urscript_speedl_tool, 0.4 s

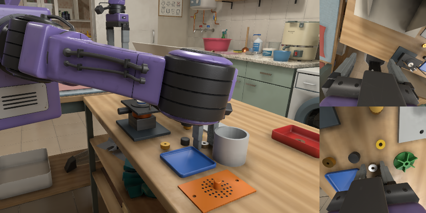R 139 313 635, 0 100 0, 88 0 48, 42. L -170 69 1006, 0 100 0, 68 0 -74, 94. Base. Camera 328, 1 31 95, 100 -2 0

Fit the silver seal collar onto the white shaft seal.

speedl(in_tool([-0.001, 0.001, -0.001, 0.00, 0.00, 0.00]), a=5) # right
rq_move(217) # right
speedl(in_tool([0.000, 0.000, 0.000, 0.00, 0.00, 0.00]), a=5) # left
rq_move(0) # left
set_base([0.000, 0.000, 0.000])
